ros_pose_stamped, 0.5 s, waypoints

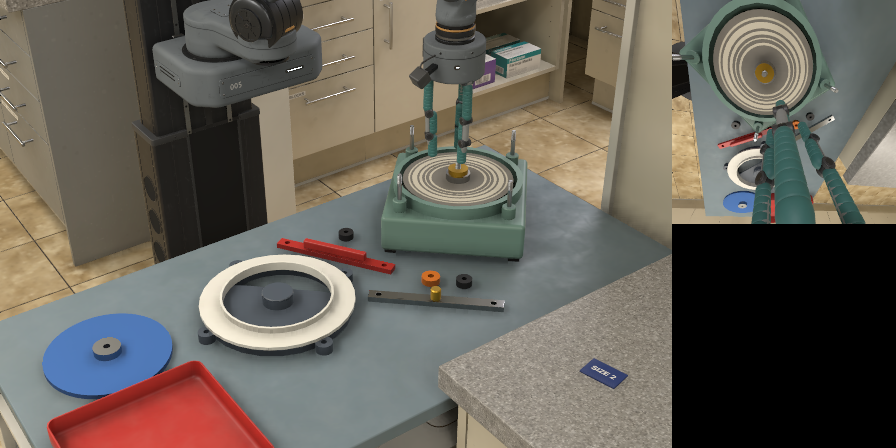R 564 171 194, 0 0 -100, 56 83 0, 46. Base. Camera 1741 -803 993, -72 45 -53, 55 84 -3
pose: {position: {x: 0.5644, y: 0.1712, z: 0.1941}, orientation: {x: 0.293, y: 0.956, z: -0.002, w: 0.001}}
gripper: {position: 0.0463}
base: {forward: 0.0000, left: 0.0000, turn_left: 0.000}

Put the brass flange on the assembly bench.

pose: {position: {x: 0.5174, y: 0.2279, z: 0.1598}, orientation: {x: 0.292, y: 0.956, z: -0.003, w: -0.003}}
base: {forward: 0.0000, left: -0.0008, turn_left: 0.000}
